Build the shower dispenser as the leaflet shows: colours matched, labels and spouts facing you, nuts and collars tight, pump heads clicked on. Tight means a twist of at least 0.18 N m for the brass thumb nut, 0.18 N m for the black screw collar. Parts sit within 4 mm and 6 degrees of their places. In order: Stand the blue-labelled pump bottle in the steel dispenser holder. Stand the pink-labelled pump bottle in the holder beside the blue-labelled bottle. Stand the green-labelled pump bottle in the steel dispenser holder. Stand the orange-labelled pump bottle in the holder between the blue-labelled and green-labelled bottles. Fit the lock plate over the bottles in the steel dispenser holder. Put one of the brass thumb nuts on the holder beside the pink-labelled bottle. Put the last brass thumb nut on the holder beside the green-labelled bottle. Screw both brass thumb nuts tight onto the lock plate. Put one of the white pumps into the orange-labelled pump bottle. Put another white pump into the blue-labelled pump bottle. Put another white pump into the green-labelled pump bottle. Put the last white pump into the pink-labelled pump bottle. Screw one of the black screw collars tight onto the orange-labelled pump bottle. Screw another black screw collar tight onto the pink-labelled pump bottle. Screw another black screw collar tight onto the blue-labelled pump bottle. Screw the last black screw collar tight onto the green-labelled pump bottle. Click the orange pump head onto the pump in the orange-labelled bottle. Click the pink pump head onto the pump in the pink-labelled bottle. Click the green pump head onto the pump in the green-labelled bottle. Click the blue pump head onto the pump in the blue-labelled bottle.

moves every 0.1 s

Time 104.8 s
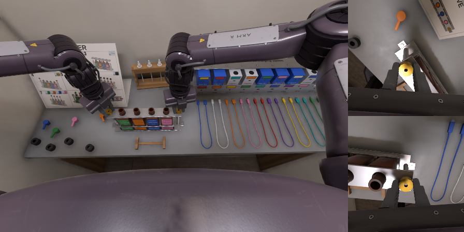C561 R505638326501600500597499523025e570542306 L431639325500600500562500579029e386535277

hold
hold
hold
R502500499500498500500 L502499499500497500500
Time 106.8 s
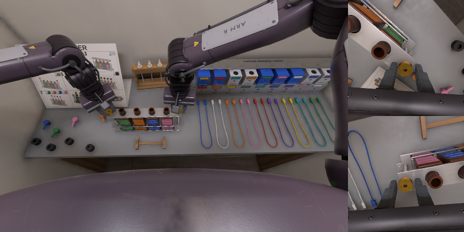C561 R505639326500600500400500498033e561524303 L432639325500600500428501431033e383545275

R501500499500448500500e500503501 L501499499500446501500
R501500499500448500500e499500500 L501499499500447500500
R501499499500448500500e500502501 L501499499500447500500
R501499499500448500500e499500500 L501499498500447500500e501501502
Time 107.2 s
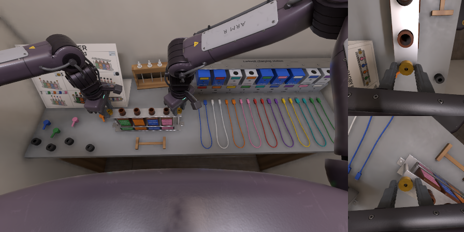C561 R505639326500600500432500427033e561524303 L432639325500600500502500400033e383547275

R501500499500448500500e499501500 L501499499500447500500e502497503
R501499499500448500500e499500500 L501499499500447500500
R502499499500448500500e498499500 L501499499500447500500
R501499499500448500500e499502501 L501499499500447500500
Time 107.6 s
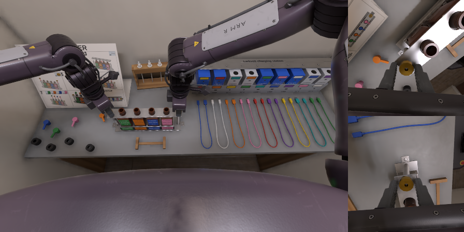C561 R505639326500600500506500400033e561523303 L432639325500600500574500433033e383547275

R501500498500448500500e500505502 L501499499500446500500e502498502
R501500499500450500500e499502501 L501499499500446500500
R501499499500468500500 L501499499500447500500
R501499499500489500500 L501500498500450500500e500504501
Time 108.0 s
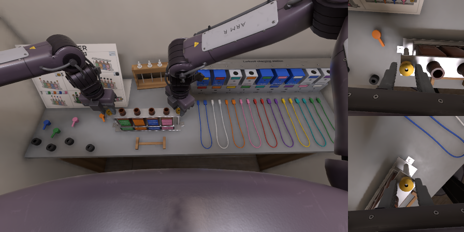C561 R505639326500600500567500426033e561523303 L432639325500600500600500509033e383548275

R501500498500498500500 L501499499500467500500
L501499499
R501499499
hold
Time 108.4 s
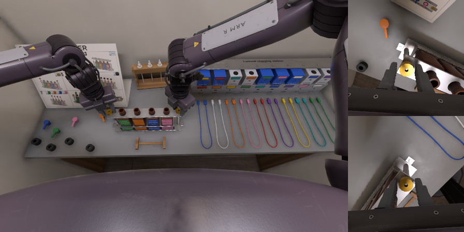C561 R505639326500600500568500427033e561523303 L432639325500600500593500537033e383548275

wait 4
L502499499
hold
hold
hold
R501500499500500500467 L501499499500500500467
hold
hold
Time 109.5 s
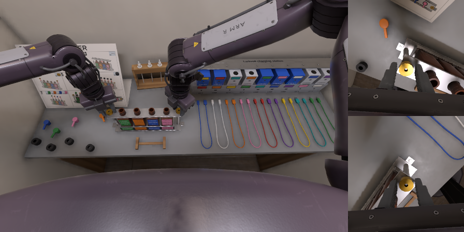C561 R505639326500600500568500427033e560523303 L432639325500600500593500537033e383548275

hold
hold
hold
L500499499501510500500
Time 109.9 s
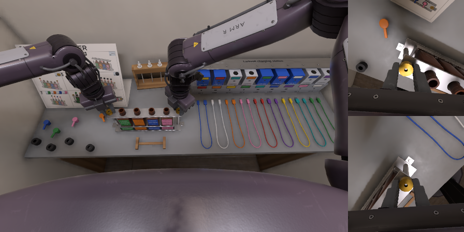C561 R505639326501600500568500427025e560523303 L432639325500600500593500537025e383548275

L500499499501531500500
R501499499501510500500 L501499499500547501500e504495505
R501499499501532500500 L501499499500553501500
R501499499501547501500 L501499499500554500500
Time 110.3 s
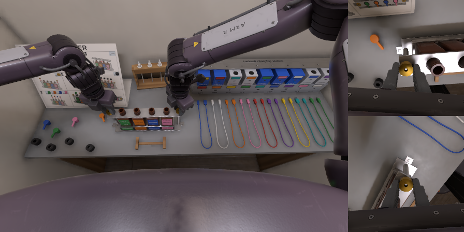C561 R505639326501600500550500413025e562525304 L432639325500600500597500476025e383546275

R501499499501551501500 L500499499500553500500e501494502
R501499499501552501500 L500499499501553500500
R501499499501553501500 L500499499501553500500
R501499499501553500500 L500499499501553500500e504493504
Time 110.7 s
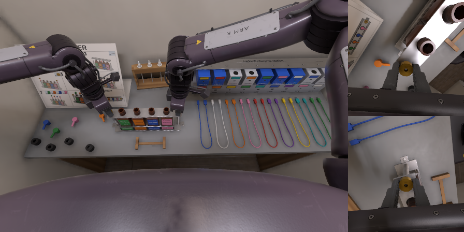C561 R505639326500600500472500404025e566532305 L432639325501600500548500412025e383544275

R501499499500553500500 L500499499501554501500
R501499499500552501500 L500499499501554501500
R501499498501552501500 L501499499501553501500
R501499498501553500500e503512501 L501499499501553500500e504493504
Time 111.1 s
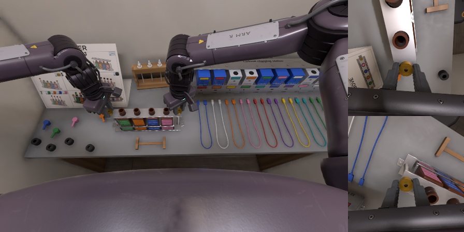C561 R505639326500600501411500454025e570539306 L432639325500600500469500405025e384542276

R501499498500553500500 L501499499501553500500
R501499498500552500500e500502500 L500499499501553500500
R500499498500552501500 L500499499501554500500e504493503
R500499498500553501500e499498500 L500499499501553500500
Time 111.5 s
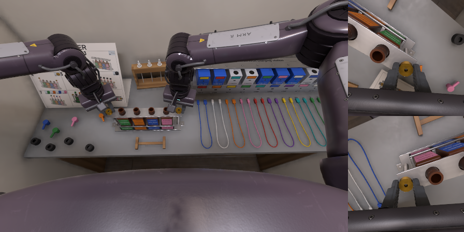C561 R505638326501600501405500533025e570541306 L432639325500600500409500459025e385538276

R500499498500553501500 L501499499501553500500
R500499498500552501500e500499500 L501499499501553500500
R500499498501552501500 L501499499500553500500e501500502
R500499499501552501500e500499500 L501499499500554500500
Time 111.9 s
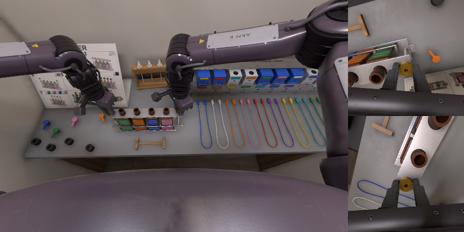C561 R505639326501600500459500591025e570541306 L432639325500600500408500538025e386536277

R500499499500553501500 L501499499500554500500
R500499499500553501500e499502500 L501499499500553500500e501501502
R500499499501553501500e500499500 L501499499500553500500
R500499499501552501500e499499500 L500499498500553500500e503500503
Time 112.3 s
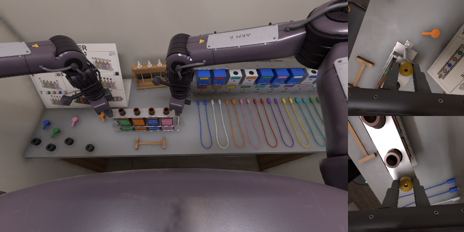C561 R505639326501600500538500593025e570541306 L432639325500600500465500594025e386536277

R500499499501552501500e500501500 L500499498500553500500
R500499499501553500500 L501499499500553500500e501503502
R500499499501553500500 L501499499500554500500
R500499499501542500500 L501499499500543500500
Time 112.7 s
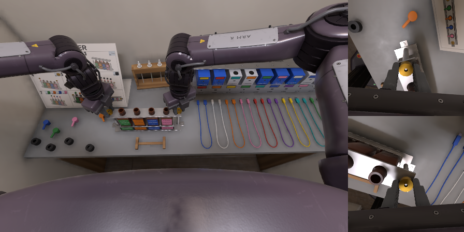C561 R505639326501600500593499536025e571544306 L432639325500600500545500589025e386536277

R500499500500521501500 L501499499500521500500
L500499499500506500500
hold
hold
R500499500501500500510 L501499498500500500510
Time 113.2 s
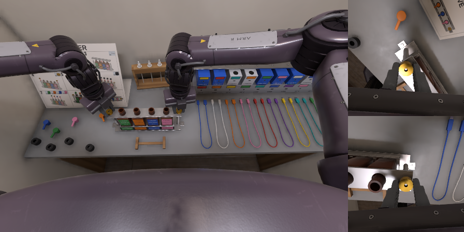C561 R505639326500600500598499518025e571546306 L432639325500600500561500579025e386535277

R500499500501500500508 L501499499500500500508
hold
hold
hold
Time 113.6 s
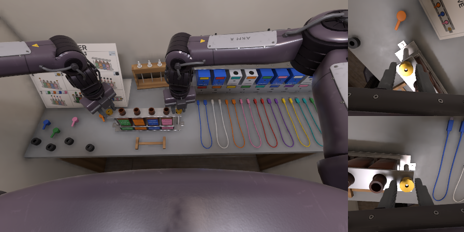C561 R505639326501600501598499518033e571546306 L432639325500600500561500579034e387535277

R502499498 L501499498
R502499498500490500500 L501499498500490500500
R502499499500470500500e497492500 L501499499500469500500
R501500499500456500500 L501499499500454500500
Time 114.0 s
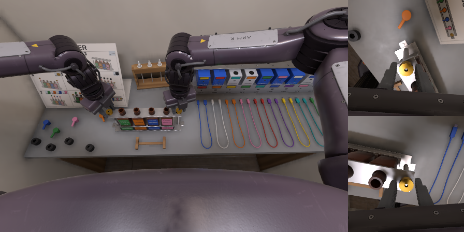C561 R505638326500600501592499539033e571543306 L432639325500600500543500590033e386536277

R500499499500452500500e495486500 L500499499500450500500
R501499499499451500500 L500499499500449500500
R501499499500450500500 L501499499500449500500
R501500498500451500500 L501499499500450500500e501504502
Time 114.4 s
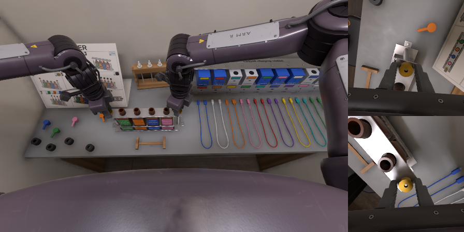C561 R505639326500600500541500591033e569538306 L432639325500600500467500594033e385540276

R501499499500451500500 L501499499500449501500
R501499499500451500500e491486499 L501499499500449501500
R501500499500451500500 L501499499500449500500
R501499499500451500500 L501499499501449500500
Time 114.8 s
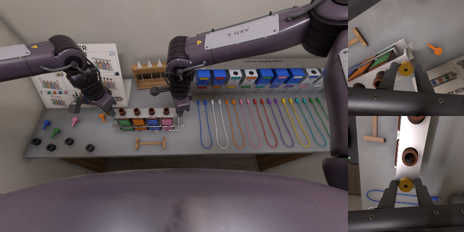C561 R505639326500600500467500594033e566533305 L432639325500600500410500543033e384542276

R501499499500451500500e490487498 L501499498501449500500
R501499498500450500500 L501499498500450500500
R501499498501450500500 L501499499500449500500e501502502
R502499499501451500500 L501499499500449500500
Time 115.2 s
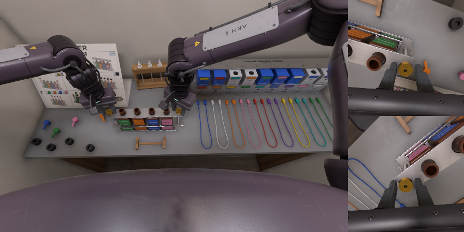C561 R505639326500600501410500545033e563526304 L432640325500600501406500466033e384545275

R502499500500451500500e494495498 L501499499500450500500
R501500499500451500500e497500499 L501499499500459500500
R500499499500451500500e498501500 L501499499500479500500
R501499499500451500500e499502501
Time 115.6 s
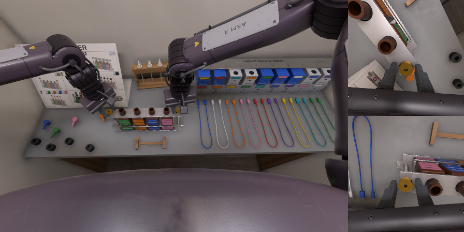C561 R505639326500600501404500471033e561524303 L432639325500600501439501421033e383546275

R501500499500451500500e497501501
R501499499500451500500e497499500
R501499499500451500500e497499500
R501500499500460500500e498502501
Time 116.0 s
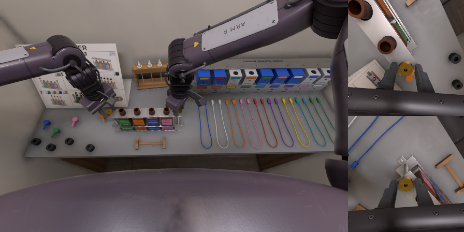C561 R505639326500600500451500413033e561523303 L432639325500600500439500421033e383546275

R501499499500480500500
hold
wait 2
R501500499500500500467 L501499499500500500467
hold
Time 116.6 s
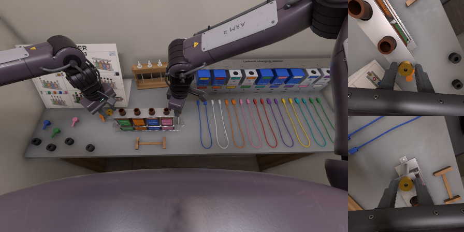C561 R505639326500600500467500406033e561524303 L432640325500600500439500421033e383546275

hold
hold
hold
hold
